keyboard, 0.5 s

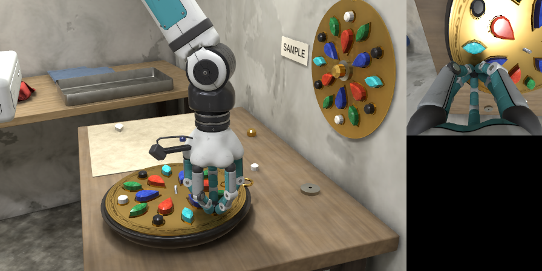R 7 407 669, 0 100 0, 57 1 82, 14, tips 0 -15 147, 14 -5 147, 9 12 147, -9 13 147, -15 -5 147. Base. Camera 470, -1 38 93, 100 3 0

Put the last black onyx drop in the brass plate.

> f1 z2 thumb 0 -7 3 index 9 -2 4 middle 6 8 5 ring -4 7 4 little -9 -3 4
